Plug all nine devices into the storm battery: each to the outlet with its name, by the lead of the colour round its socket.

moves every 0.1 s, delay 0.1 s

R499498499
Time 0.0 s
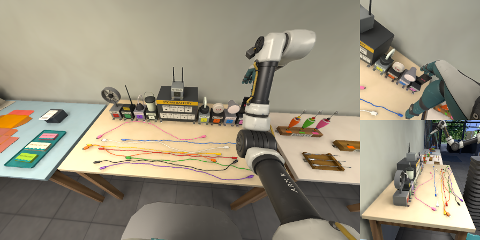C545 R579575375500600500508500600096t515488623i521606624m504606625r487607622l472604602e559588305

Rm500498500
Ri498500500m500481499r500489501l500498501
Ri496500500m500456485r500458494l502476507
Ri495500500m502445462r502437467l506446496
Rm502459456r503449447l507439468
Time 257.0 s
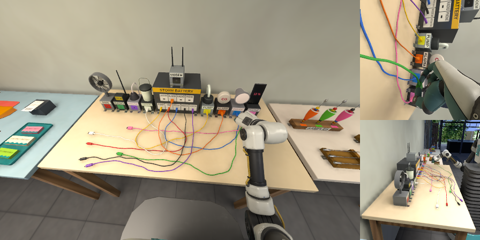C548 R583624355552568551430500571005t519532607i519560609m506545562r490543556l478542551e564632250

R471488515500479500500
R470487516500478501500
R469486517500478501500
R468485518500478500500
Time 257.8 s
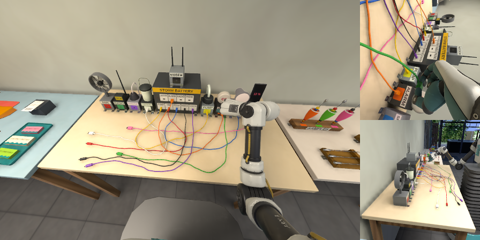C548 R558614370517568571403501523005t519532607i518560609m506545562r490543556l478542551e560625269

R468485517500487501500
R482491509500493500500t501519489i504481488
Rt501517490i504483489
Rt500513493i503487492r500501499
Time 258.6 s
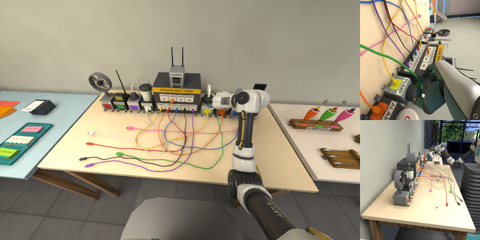C548 R547610376506568573400500508005t518532607i518560609m506545562r490544555l478542551e554620279

R499498498
hold
hold
R499499499
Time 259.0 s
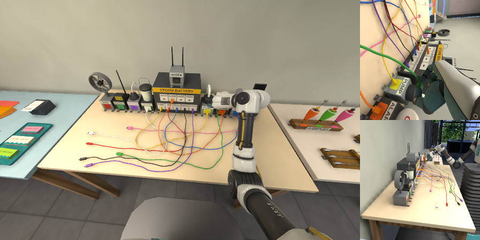C548 R547610376506568573400500508005t518532607i518560609m506545562r490544555l478542551e554620279

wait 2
B499506500
B496517499
B493530499
R493496498 B491541499
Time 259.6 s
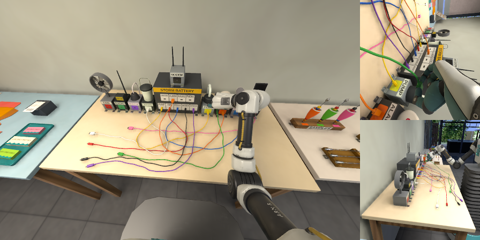C548 R546611375505569573400500508005t518532607i518560609m506545562r490544555l478542551e552620279

B490549499
B488555498
B488557498
B488556498
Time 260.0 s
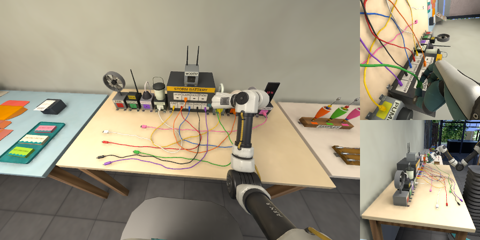C548 R547610376506568573400500508005t518532607i518560609m506545562r490544555l478542551e556620279

B489552499
B490545499
B492536499
B494524499
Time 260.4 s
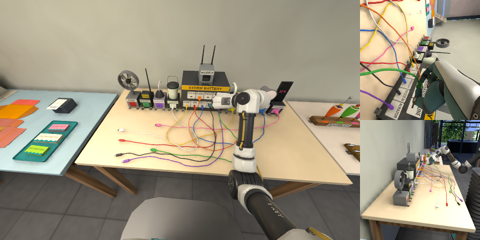C548 R548610376506568573400500508005t518532607i518560609m506545562r490544555l478542551e557620279

B497511500
hold
hold
hold
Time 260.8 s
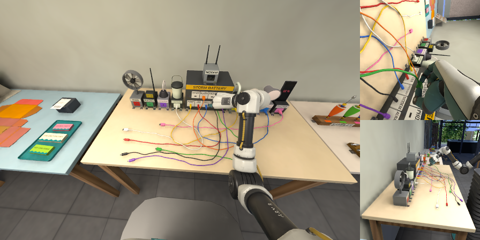C548 R548610376506568573400500508005t518532607i518560609m506545562r490544555l478542551e555620279

hold
hold
hold
hold
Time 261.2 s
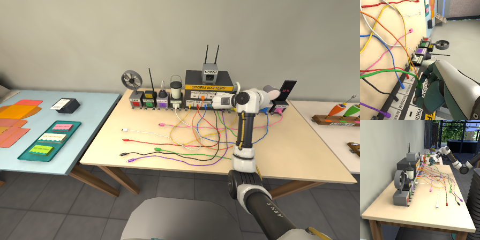C548 R547610376506568573400500508005t518532607i518560609m506545562r490544555l478542551e554620279

hold
R499504512500499500500
R498510524
R497514533499498499500
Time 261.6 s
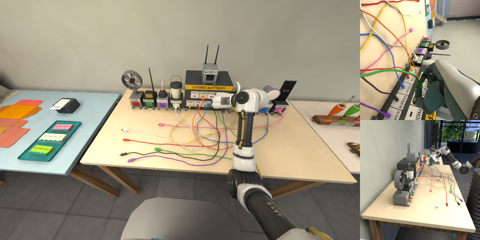C548 R547612378505569573400500507005t518532607i518560609m506545562r490544555l478542551e554619280

R498514533499498498500t500512494i503487493m500500501r500500501
R498512533t500514493i503485491
R499510531500498499500t501516492i503484490
R499506526t502518490i501482488
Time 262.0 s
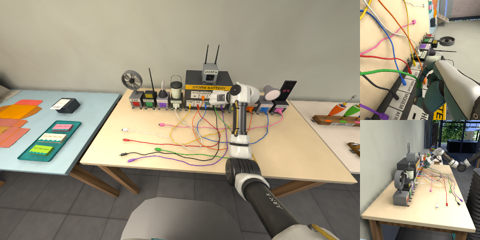C548 R547618391504569572400502505005t517532607i521560609m506545563r490543556l478542551e552613287

R500502520t503520489i501481487
R499499511t503521488i504480486
Rt503519489i503481487
R499498499t502515492i502485490m500501499r500500499
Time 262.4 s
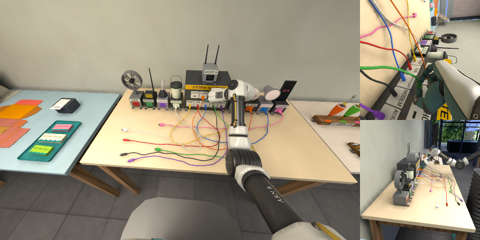C548 R547619398504570572400502503005t517532607i518560609m506545563r490543556l478542551e552606292

Rt502510495i502489494l500501499
hold
hold
Rm500499500l501499501
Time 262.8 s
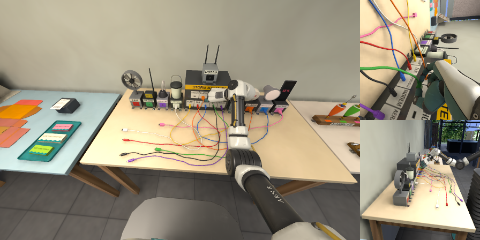C548 R547619398504569572400502503006t517532607i519560609m506546562r490543555l478543550e552606293

hold
hold
R499498499502503504500
R499497500503506508500
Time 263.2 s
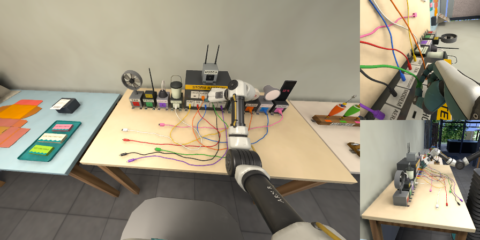C548 R547619398504569572400502504005t518532607i519560609m506545562r490543555l478542551e552606292

R500498500503509510500
R500496500503508510500
R499498499503505507500
R499497499502502503500
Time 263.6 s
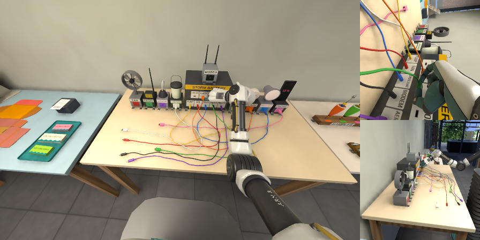C548 R548619399503567574402489514005t518532607i519560609m506545562r490543555l478542551e553610289

hold
hold
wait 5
R498498499499498496500
R498498499498495493500
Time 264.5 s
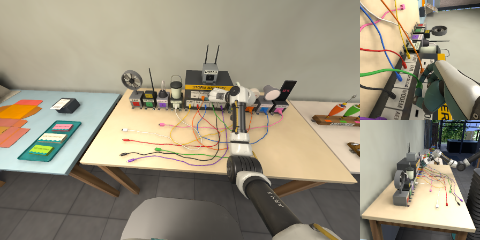C548 R548619399503566575402487514005t518532607i519560609m506545562r490543555l478542551e553611288

R497498500497493492500
R498499499497493492500
hold
R499498499499498497500
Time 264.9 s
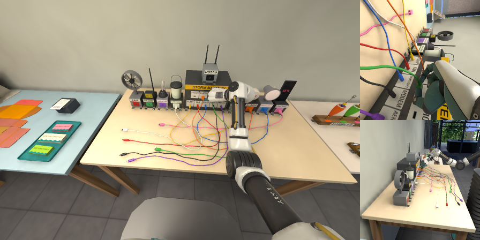C548 R547619399503568573400498506005t518532607i519560609m506545562r490543555l478542551e552608291

hold
hold
hold
R500499500
R500499501
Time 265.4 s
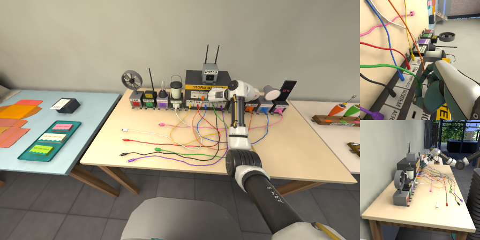C548 R547619399503569572400499505005t518532607i519560609m506545562r490543555l478542551e552607292

R500499502
R500498503
R499498503
R499498503
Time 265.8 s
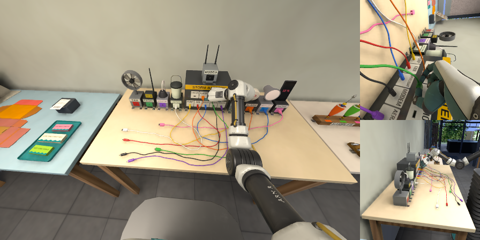C548 R548619400503569572400499505005t518532607i519560609m506545562r490543555l478542551e552606293

R499498502
R499498502
Rt502511495i502489493
Rt502513494i502487492
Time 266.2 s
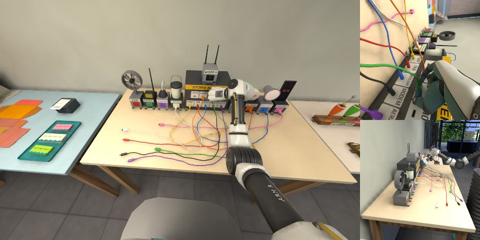C548 R548619401503569572400499505005t518532607i519560609m506545562r490543555l478542551e552605294

Rt501515492i502485490
Rt501517491i502483489
Rt502519490i503482488
R499498501t502521488i503480486
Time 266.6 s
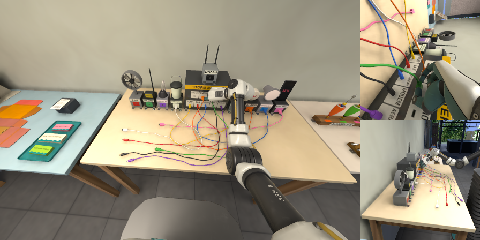C548 R547619401503569572400499505005t519532607i519560608m506545562r490543555l478542551e552605294

R500498502
R500498504
R500498505
R500498506
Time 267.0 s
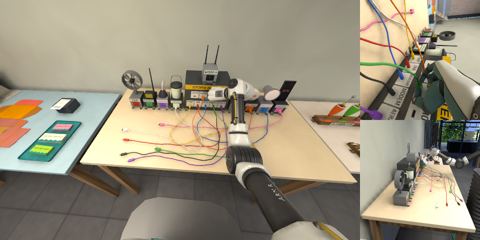C547 R548619402503569572400499505005t520532607i519560608m506545562r490543555l478542551e552604295

R500498507
hold
hold
hold
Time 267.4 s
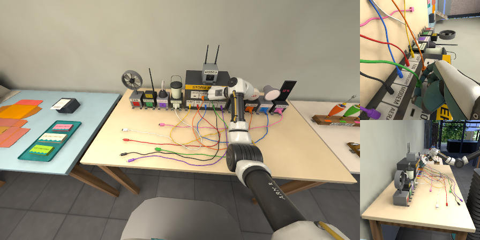C548 R548619404503569572400499505005t520532607i519560608m506545562r490543555l478542551e552602296

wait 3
R500499500t500516492i503484491
Rt500506497i501494497
Rt501499500i501501500
Rt501496501i501503500
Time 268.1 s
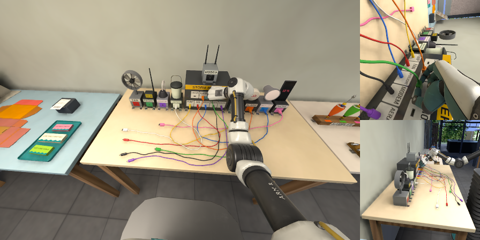C548 R548619404503569572400499505006t520532607i518560608m506545562r490543555l478542551e552602296

Rt500494501i500505500
hold
Rt499499499i499504500m500500501r500499501l500500501
R498498498
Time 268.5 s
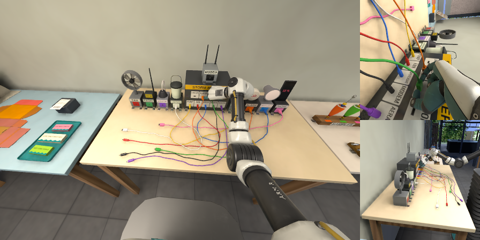C548 R548619404503569572400499505014t520526607i519565608m506545562r490543555l478542551e552602295

Rr500500501
Ri500502500
R498498498
R498497497
R498494495
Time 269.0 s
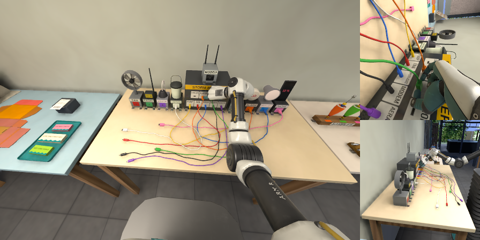C548 R548619403503569572400499505014t520527607i518567608m506545563r490543557l478542551e552602295

R498489491
R498485489
R499488491t499500500i500499500m500499505r500499502l500500502
Rt498501500m500498507r500497504l501498505
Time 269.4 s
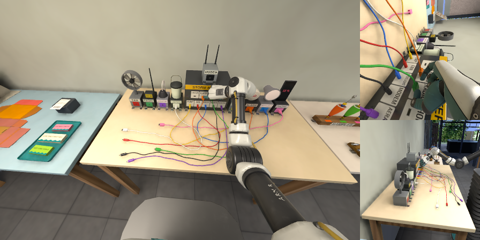C548 R547615400503569572400499505014t520527607i518568608m506545563r490543557l478542552e552604294

Ri499498500m500498508r500499504l500499503
Rm500500506r500497504l500499502
Rm500501504r500498503l501498503
R498500498497501501500t500504500i501495500m500501503r500500505l501499504
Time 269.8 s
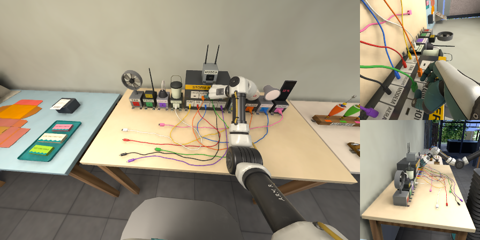C548 R548615400503569572400499505011t518528607i517566608m506543572r490540562l478540555e552604294

R498504497492502502500
R497507496489502503500t500504500
R497509496490502502500t500500499i500498499m500500499
R497508496493502502500t500502498i500496498m500500497r500500498l500500499
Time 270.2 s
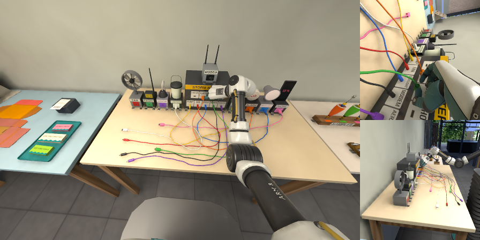C548 R547617399503576565400497508006t518532607i518562608m506544574r490541566l479539559e552603295

Rt500498500i500499500m499500500r500499500l500500501
Rt500501499i501497499m500500499r500500499l500500499
Rt500501501i500502501m500500502r500500501l500500501
Rt499504501i500496501
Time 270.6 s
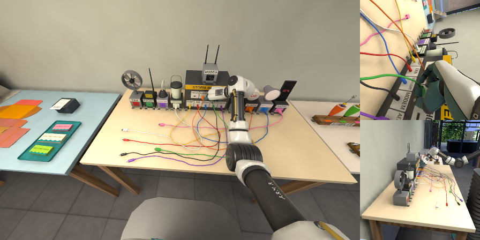C548 R547620398503579562401496509004t518532605i519559607m506543573r490540565l479539559e552602296

Rt500504501i500496501
Rt500504500i500495500
Rt500503500i501494500
Ri501495500
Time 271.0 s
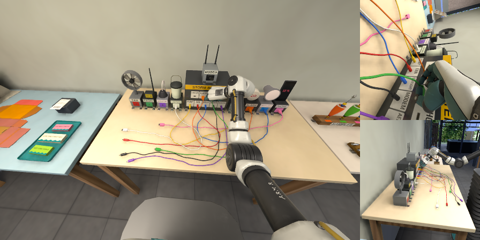C548 R547620398503579562401496509000t518536607i519555608m506543574r490540566l478539560e552602296

Rt500498500i500497499
Rt500502498i500497497m500500499l500500499
Rt501506497i501494496m500500497r500500497l501500497
Rt501509496i502492496
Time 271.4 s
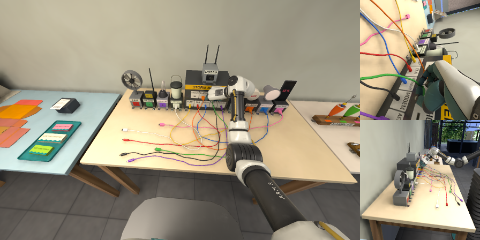C548 R547620398503579562401496509000t518535606i519553608m506543574r490540566l478539559e552602296

Rm500500497r500500497l501501497
Ri501492495m500500497r500500497l501500498
Rt500507497i499494496m500500497l500500498
Rt500505498i498496497m500500497r500500497l500500498
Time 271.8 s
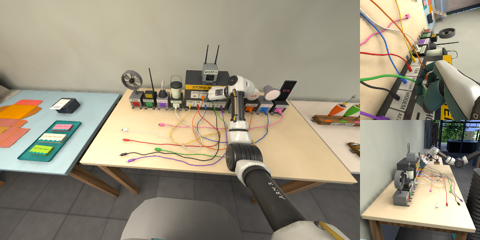C548 R547620398503579562401496509000t518536607i522552608m506544570r491540562l479540556e552602296

R499498499t500504498i499496498m500500497r500500497l500500498
Ri500495497m500500497r499501498l500501498
Ri501495497m500501498
R499498500500499499500t501505498r499502499
R500498501499499497500
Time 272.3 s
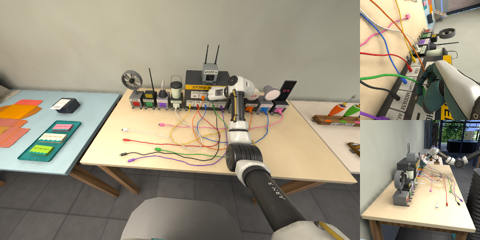C548 R547620398503579562401496509000t517536607i519552609m506544566r490541559l479540553e552602296

R500498502499499496500t501506497i501494496m500500499r500501499l500501499
R499498504t501507497i501493496m500500498r500501498
R499498505500499498500t501508496l500501499
R499498506i501492495
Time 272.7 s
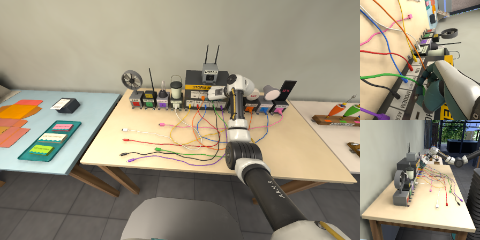C548 R547620399505579561400500508000t518536606i520552608m506544564r490542557l478541552e551600297

R500497507r500501499l500500499
R499497507
R499497507t499508497m500501499
hold
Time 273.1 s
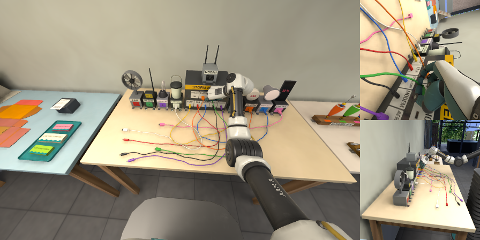C547 R547620401505580560400501508000t520536606i522552608m506544563r490543556l478542551e551598299

hold
hold
R500497506
R500497507
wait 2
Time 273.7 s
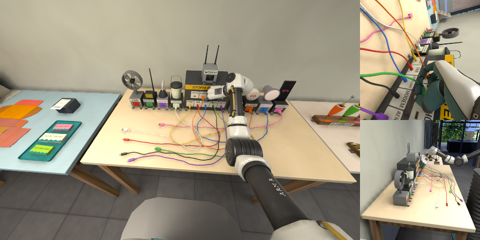C547 R547620401505580560400501508000t520537605i522552607m506545562r490543556l478542551e551598300

R500497508
R500497509
hold
hold
R499497505
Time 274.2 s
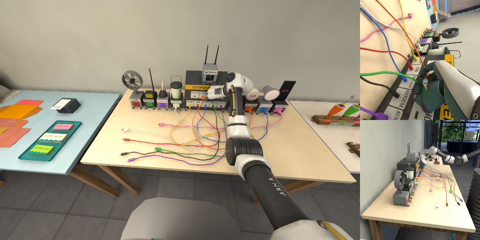C547 R547620402505580560400501508000t521537605i522552607m506545562r490543556l478542551e551597300

R499498502
R499498501t497505498i498495497m500499503r500499502l501500501
Rt497500500i497502499m500499506r500499503l501499503
Rt497497501i497507500m500498508r500498508l501497506
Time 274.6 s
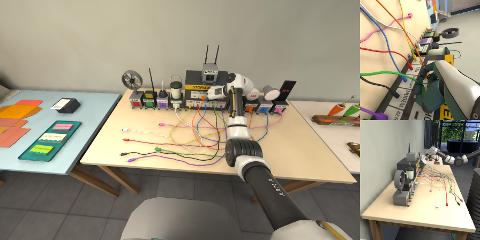C547 R547620401505579561400501508000t520537605i521552608m506545563r490543556l478542551e551599299

Rt498496501i498509500m500500506r500498507l501498507
Rt498496502i498509502m500500502
Rt497496502i498507502m500500502r500499503
Rt497496502i499506502m500500502l500500501
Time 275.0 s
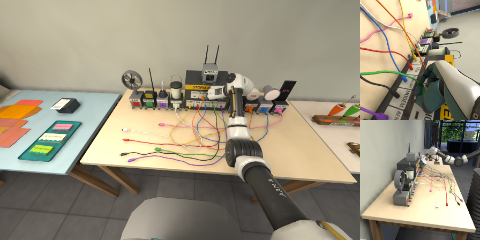C547 R547620401505579560400501508001t519535605i518559606m506544571r490540564l479539558e551599299

Rt496496502i500501500r500500501
Rt495495503i500498500m500500502
R500497501
R500496499i500498500
R500493497t494495502
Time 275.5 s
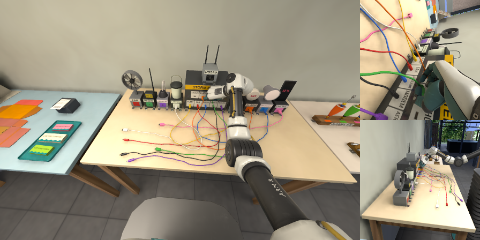C548 R547620401505579561400500508004t520534606i518562608m506544573r490540566l479539559e551599299

R499487491t494496502
R498481485
R497478479
R497479478t502502499
